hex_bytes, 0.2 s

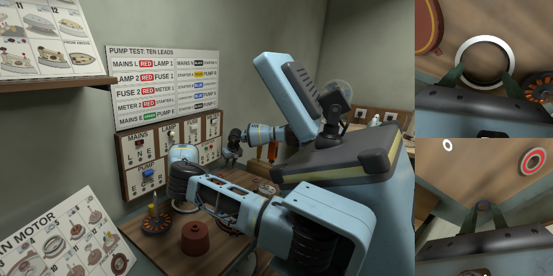R 142 606 1237, -7 97 25, -95 2 -32, 33. L -82 585 878, 1 100 0, -45 0 -89, 85. Base. Camera 651, 0 33 94, 100 -1 0

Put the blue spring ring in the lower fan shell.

96C8B36C07AB7FC6C8B838008008008008008003A3800800800
